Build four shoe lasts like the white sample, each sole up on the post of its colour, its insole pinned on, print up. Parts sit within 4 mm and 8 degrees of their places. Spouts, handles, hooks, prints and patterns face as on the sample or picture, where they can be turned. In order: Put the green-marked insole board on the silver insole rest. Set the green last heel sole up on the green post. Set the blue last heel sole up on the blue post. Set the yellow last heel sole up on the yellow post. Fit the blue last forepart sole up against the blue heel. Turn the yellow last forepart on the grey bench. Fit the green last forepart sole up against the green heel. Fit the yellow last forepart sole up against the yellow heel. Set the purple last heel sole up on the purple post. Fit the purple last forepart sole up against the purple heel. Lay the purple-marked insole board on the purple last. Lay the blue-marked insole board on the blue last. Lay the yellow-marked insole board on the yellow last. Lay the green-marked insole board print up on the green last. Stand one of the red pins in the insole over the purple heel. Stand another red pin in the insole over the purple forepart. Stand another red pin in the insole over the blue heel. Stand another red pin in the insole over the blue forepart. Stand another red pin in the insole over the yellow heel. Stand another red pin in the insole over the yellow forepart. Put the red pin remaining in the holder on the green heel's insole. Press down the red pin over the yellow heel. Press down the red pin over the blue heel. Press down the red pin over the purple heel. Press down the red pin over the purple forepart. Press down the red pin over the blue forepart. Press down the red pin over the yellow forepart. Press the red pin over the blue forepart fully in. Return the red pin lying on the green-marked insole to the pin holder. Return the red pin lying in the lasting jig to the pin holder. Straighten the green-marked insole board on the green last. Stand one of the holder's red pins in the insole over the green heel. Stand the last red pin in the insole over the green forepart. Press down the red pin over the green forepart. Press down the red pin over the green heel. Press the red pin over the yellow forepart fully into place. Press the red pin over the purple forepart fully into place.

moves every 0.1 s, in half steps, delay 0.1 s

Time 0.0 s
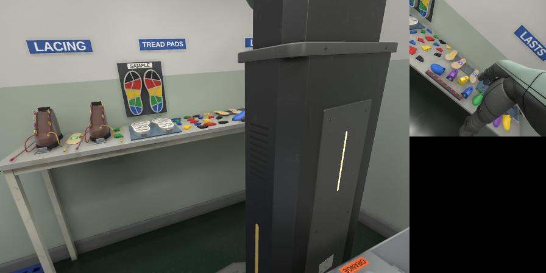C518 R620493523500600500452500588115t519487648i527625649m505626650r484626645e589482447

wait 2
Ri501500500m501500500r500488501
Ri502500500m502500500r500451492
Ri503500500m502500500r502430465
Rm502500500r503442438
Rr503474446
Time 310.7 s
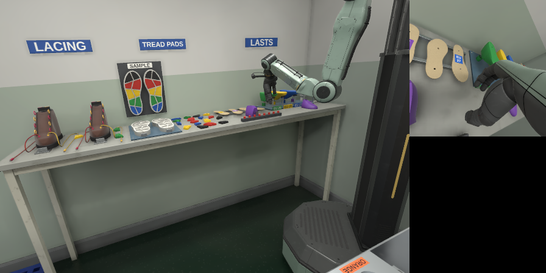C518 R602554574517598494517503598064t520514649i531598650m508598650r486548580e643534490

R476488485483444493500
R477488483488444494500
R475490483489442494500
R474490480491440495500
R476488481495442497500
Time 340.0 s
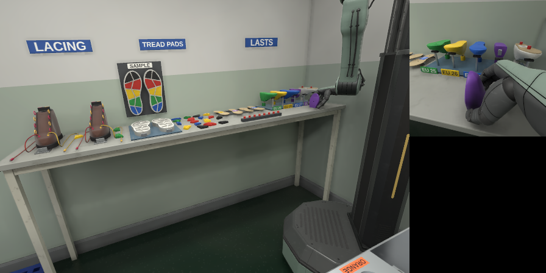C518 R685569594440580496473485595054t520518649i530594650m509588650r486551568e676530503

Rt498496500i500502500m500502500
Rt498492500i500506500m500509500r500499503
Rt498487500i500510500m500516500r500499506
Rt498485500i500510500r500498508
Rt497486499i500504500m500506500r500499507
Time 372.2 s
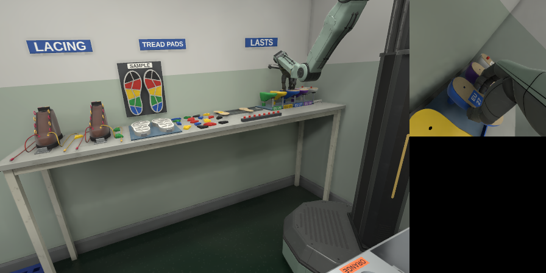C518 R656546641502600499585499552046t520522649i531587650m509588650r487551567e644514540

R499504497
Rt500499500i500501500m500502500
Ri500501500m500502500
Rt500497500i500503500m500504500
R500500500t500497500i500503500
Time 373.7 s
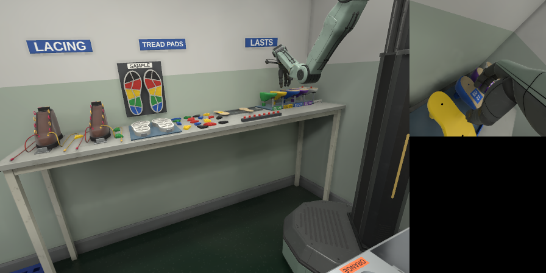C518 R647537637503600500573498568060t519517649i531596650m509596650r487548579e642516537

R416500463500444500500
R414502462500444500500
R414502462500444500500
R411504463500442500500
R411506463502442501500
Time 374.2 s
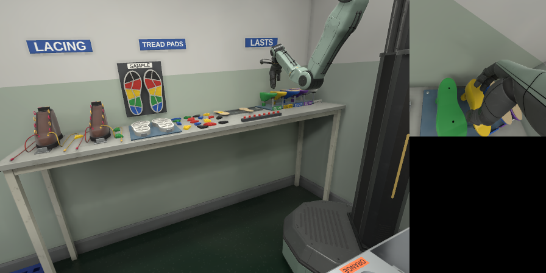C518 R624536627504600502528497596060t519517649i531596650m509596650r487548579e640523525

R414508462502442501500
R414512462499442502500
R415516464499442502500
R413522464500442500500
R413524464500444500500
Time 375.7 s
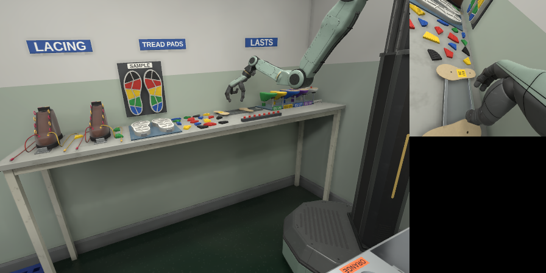C518 R551552599499600507402498519060t519517649i531596650m509596650r487548579e626520524

R414524471499444502500
R423522471499450502500
R436516476500458500500
R453512482500470500500
R470506489500480500500
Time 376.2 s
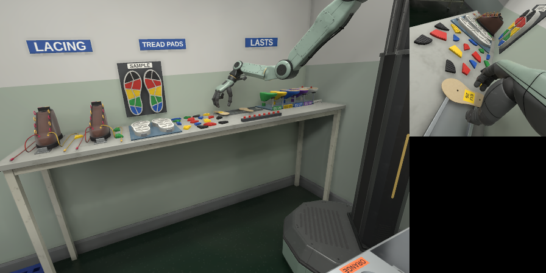C518 R529558591496600506405498470060t519517649i531596650m509596650r487548579e611508533

R485504494500490500500
R494500499499496502500
hold
hold
hold
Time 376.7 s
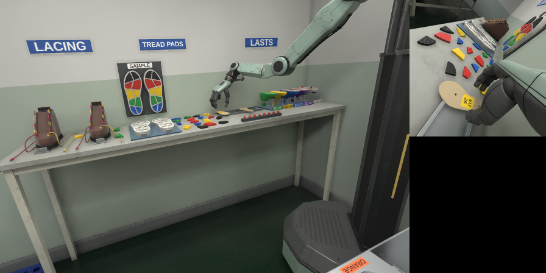C518 R525559589495600506408498460060t519517649i531596650m509596650r487548579e607503536

R498516499
R498534499
R498542499
R499538502t500502500i500498500m499499500
R500526500t500506500i500495500m499495500
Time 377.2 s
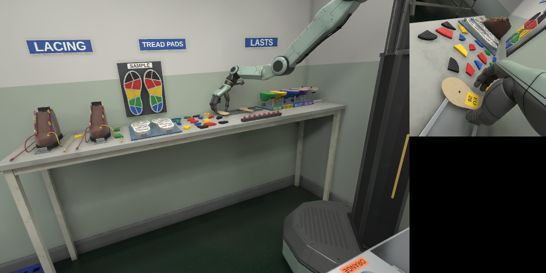C518 R524567589495600505408498460060t519517649i531596650m509596650r487548579e607503536

R500514500
Rt500505500i500495500m500495500
Rt500504500i500495500m500496500
Rt500504500m500496500
Rt500499500i500501500m500496500
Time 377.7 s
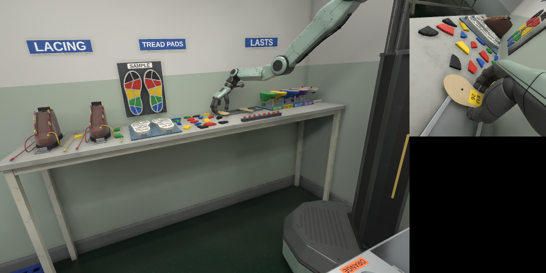C518 R524569589495600505408498460048t519523649i531589650m508590650r487548579e607502537

Rt500502499i500499500m501500500
Rt500506499i500497500m500499500r500500498
Rt501508499i499496500m500498500r500500496
Rm500498499
Rt501507499i499495499m500496499r500500496
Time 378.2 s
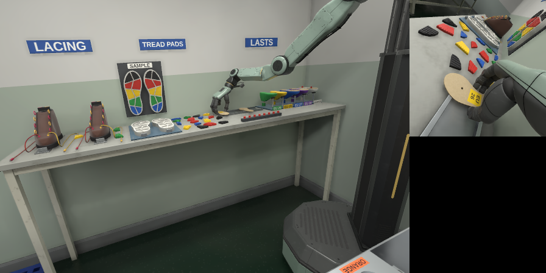C518 R524569589495600505408498460045t519524648i531589650m508588650r487548577e607502536

Ri500494499r500500497
R500498500t500507499r500500497
R500486500r500501497
R503472499
R507462499r500501497
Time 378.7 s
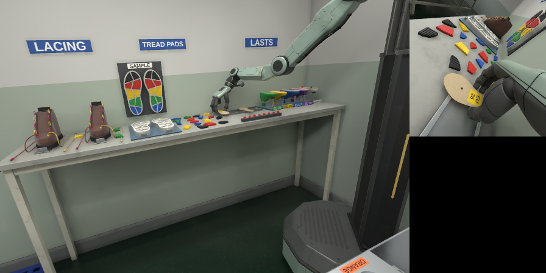C518 R524567589495600505408498460044t519524649i531588650m508587649r487549572e607503536

R520458501
R547462509500502500500t501508499r500501497
R576468519498504499500
R598466533498506499500
R608462540500506500500r500501499
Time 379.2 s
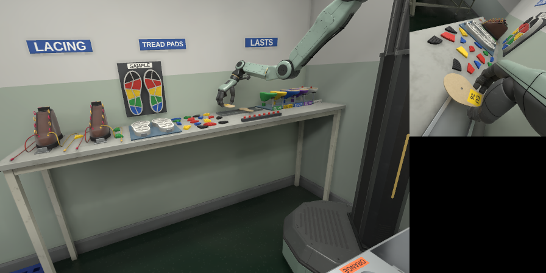C518 R537557592495600506407498462044t519524649i531588650m508587649r487550568e613508535

R612464545498504499500
R612464545498504499500
R611462547499506497500
R611462547499506497500
R613460548498506499500
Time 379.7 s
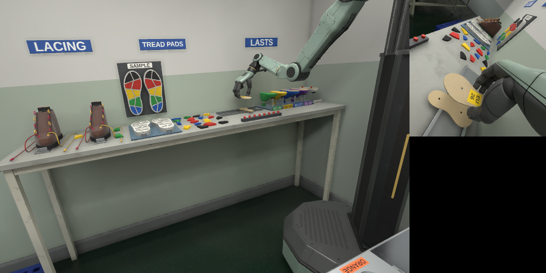C518 R567547604495600506406497467044t519524649i531588650m508587649r487551567e628512538

R614460546500504500500
R612462545501506498500
R613466548503508499500
R615476547505510503500
R616486545507512504500
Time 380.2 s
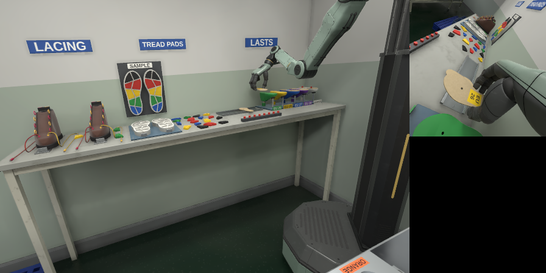C518 R595537615495600508404497472044t519524649i531588650m508587649r487551567e641509545

R617494548506512501500
R613500548504510500500
R600506546499504497500
R584508542494498495500
R556504531492496494500
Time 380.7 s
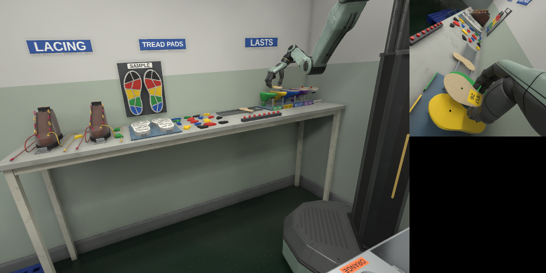C518 R628536629494599511402496480044t519524649i531588650m508587649r487551567e656505550

R529504518493496496500
R511502508
hold
hold
hold
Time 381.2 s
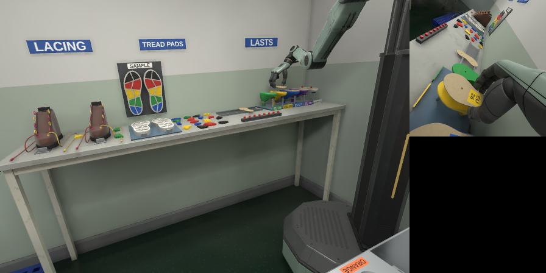C518 R635537633495600506402497478044t519524649i531588650m508587649r487551567e660498557

R498508499498496499500
R498518499498494499500
R497524501499494497500
R498528504501494498500
R499526502500494500500
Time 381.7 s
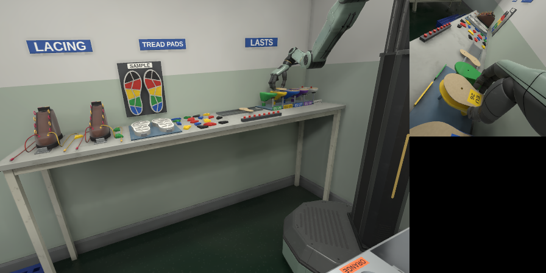C518 R634541633496600505403498475044t519524649i531588650m508587649r487551567e659497557

R500522500
R500514500
R500510500
hold
hold
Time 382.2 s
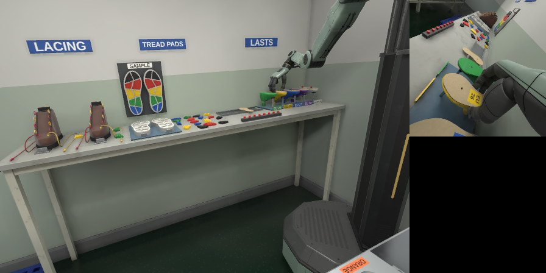C518 R634546633496600505404498472044t519524649i531588650m508587649r487551567e659496558

hold
R501502498t501506500i500496500m500499500
R501504498t500502500i500499500
Rt500499500i500501500m500501500
hold
Rt500499500i500501500m500501500
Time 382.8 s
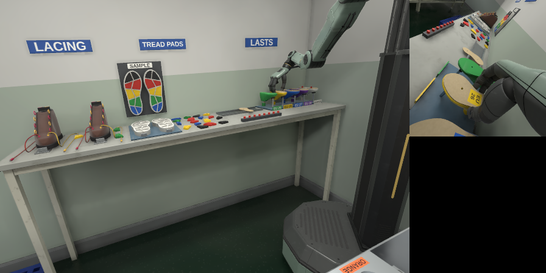C518 R634546633496600505404498472045t519524649i531589650m508587650r487551567e659497558

Rt500499500i500501500m500501500
Rt500497500i500503500m500503500
Rt501496500i500503500m500504500
Rt501497500r500500501
Rt500499500r500498506
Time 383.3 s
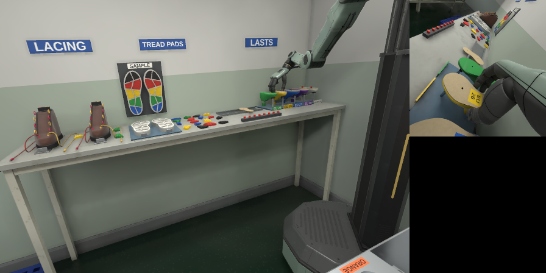C518 R634546633496600505404498472054t519519649i531592650m508592650r487551567e659497558

R500492500r500497508
R500478500r500497508
R500468500r500499506
R498464499r500500504
R498474499
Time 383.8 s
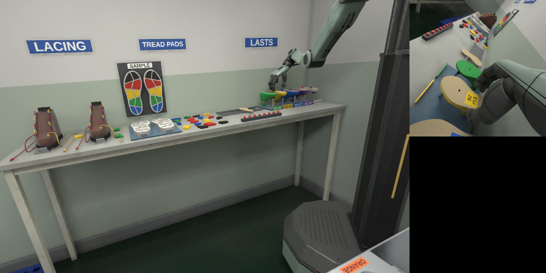C518 R634542633496600506404498472055t519519649i531593650m508593650r487548577e659496558

R500488500r500500502
hold
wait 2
Rt500499500i499502500m500499500
Rt500493501i497510501m499489496
Rt500481501i494521501m498470476
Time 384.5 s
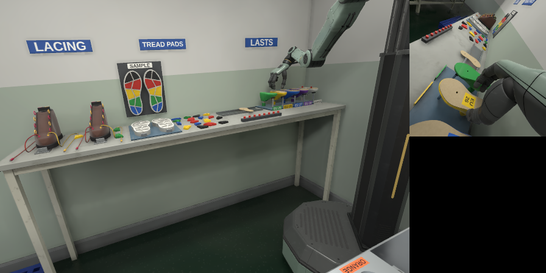C518 R634539633496600505404498472055t519519649i531593650m508593650r487548580e659496559

Rt501476500i493523500m499462453
Rt501477498i493518498m501476454
Rt500486498i494511497m501490471
Rt500493498m501499487
Rm500499493
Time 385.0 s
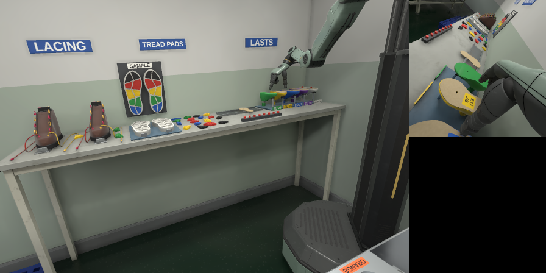C518 R634539633496600505404498472077t520491649i522621650m507554600r487548580e659496559

Rm500500495
R497498496503502499500t500508501i500497501
R491494491508504502500t500511501i500493501
R481492481513504505500t500513501i500490501
R469490468517502507500t500511500i500490500
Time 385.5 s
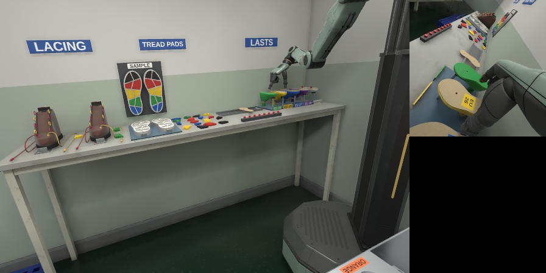C518 R633538632496600508404498474073t520494648i519621650m508553590r487548580e659498556

R457488457519502507500t499511500i500491500
R438492443519496507500t499511500i500490500
R420498429519488507500t500511500i500490500
R409504419521488507500t500511500i500489500
R407508415527490509500t500503500i500489500
